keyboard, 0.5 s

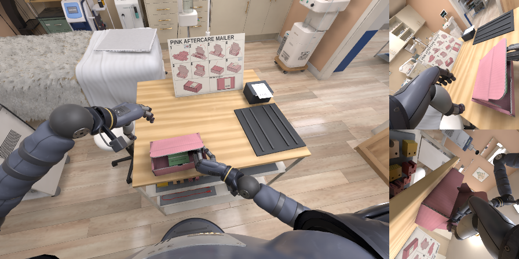R 20 554 302, -28 10 96, -96 -1 -28, 0, tips 16 30 123, 20 42 123, 4 44 124, -13 47 122, -28 49 109. L -179 430 317, 2 98 19, -57 16 -80, 66, tips 15 -6 124, 21 -87 126, 4 -87 125, -13 -88 122, -27 -86 110. Base. Head -8 54. Camera 1523, 0 81 59, 100 0 0

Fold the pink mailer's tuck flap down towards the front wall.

L> d107 r3 w1 k11 q30 l2
